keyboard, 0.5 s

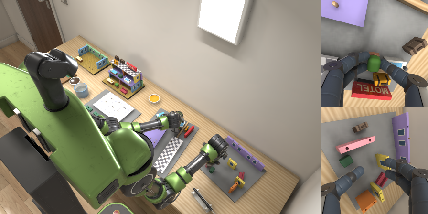R 322 1267 707, 45 82 35, 72 -56 41, 36, tips 0 -27 145, 12 26 146, -12 25 146. L 116 1348 974, 7 98 18, 36 -19 91, 16, tips 0 16 144, 12 -17 147, -12 -19 146. Base. Camera 2233, 1 76 65, 100 -1 0

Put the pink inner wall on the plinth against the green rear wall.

R> a2 f1 w7 k8 q14 l5 L> a9 r66 w9 q12 l4 x15 thumb 0 -1 -1 index 0 1 -1 middle 0 1 -1
